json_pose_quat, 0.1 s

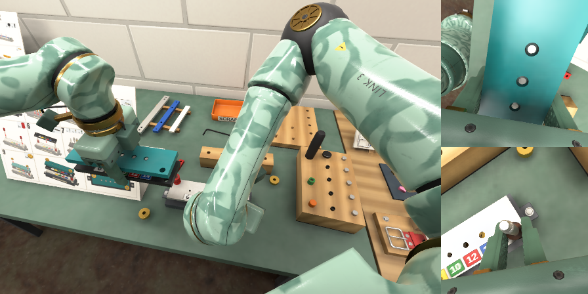R 322 -166 62, 34 -46 -82, -80 -61 1, 18. L 445 53 172, 0 0 -100, 84 -54 0, 58. Base. Head -22 49. Camera 135 -30 524, 61 -25 -75, -38 -93 0
{"right": {"position": [0.322, -0.166, 0.062], "rotation": [0.139, 0.855, -0.422, 0.268], "gripper": 0.018}, "left": {"position": [0.445, 0.053, 0.172], "rotation": [0.001, 0.878, 0.479, 0.001], "gripper": 0.058}, "base": [0.000, 0.000, 0.000], "head": [-0.387, 0.847]}

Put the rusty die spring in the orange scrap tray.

{"right": {"position": [0.322, -0.166, 0.063], "gripper": 0.000}, "left": {"position": [0.444, 0.053, 0.175], "gripper": 0.048}, "head": [-0.390, 0.847]}
